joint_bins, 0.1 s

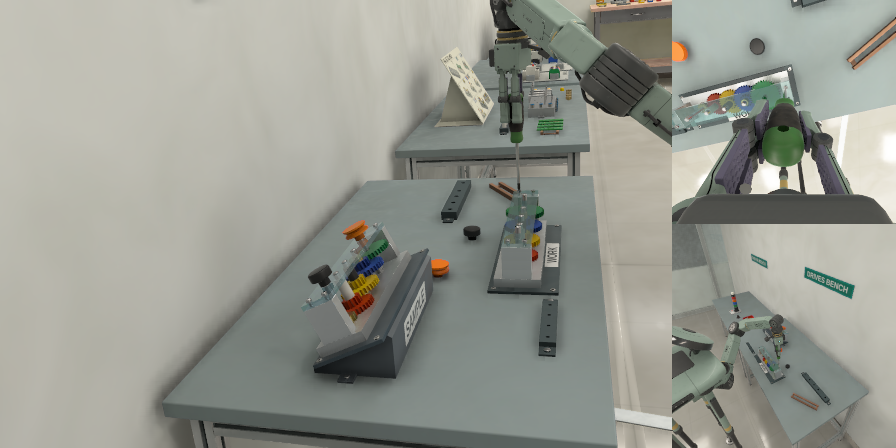R joints -36 121 60 97 53 111 135, 591 -158 274, 0 0 -100, -52 -85 0, 33. Torso joints 604. Base. Camera 915 1337 568, 5 -95 -32, -99 -2 -11

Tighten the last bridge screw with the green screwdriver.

126 129 128 129 127 127 89 1 128 128 128 128
